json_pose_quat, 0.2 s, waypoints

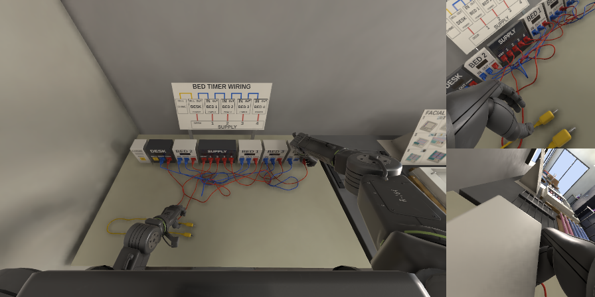R 588 -436 50, 14 -1 -99, -8 -100 0, 18, tips 9 23 104, 17 54 106, 5 54 105, -11 52 103, -23 49 92. L 290 168 57, -2 -14 -99, -99 17 0, 28, tips 13 -19 104, 17 -60 105, 3 -59 105, -11 -60 102, -23 -62 91. Base. Head 0 50. Camera 129 -1 704, 64 0 -77, 0 -100 0
{"right": {"position": [0.588, -0.436, 0.050], "rotation": [0.002, 0.997, -0.040, 0.070], "gripper": 0.018, "thumb": [0.009, 0.023, 0.104], "index": [0.017, 0.054, 0.106], "middle": [0.005, 0.054, 0.105], "ring": [-0.011, 0.052, 0.103], "little": [-0.023, 0.049, 0.092]}, "left": {"position": [0.290, 0.168, 0.057], "rotation": [0.053, 0.643, -0.762, 0.045], "gripper": 0.028, "thumb": [0.013, -0.019, 0.104], "index": [0.017, -0.060, 0.105], "middle": [0.003, -0.059, 0.105], "ring": [-0.011, -0.060, 0.102], "little": [-0.023, -0.062, 0.091]}, "base": [0.000, 0.000, 0.000], "head": [0.001, 0.878]}

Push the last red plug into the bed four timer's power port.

{"right": {"position": [0.585, -0.434, 0.068], "rotation": [0.002, 0.997, -0.033, 0.069], "gripper": 0.029, "thumb": [0.012, 0.019, 0.104], "index": [0.017, 0.060, 0.105], "middle": [0.004, 0.060, 0.105], "ring": [-0.011, 0.060, 0.103], "little": [-0.023, 0.060, 0.092]}, "left": {"position": [0.289, 0.167, 0.055], "rotation": [0.053, 0.645, -0.761, 0.045], "gripper": 0.027}, "base": [0.000, 0.000, -0.001], "head": [0.000, 0.878]}
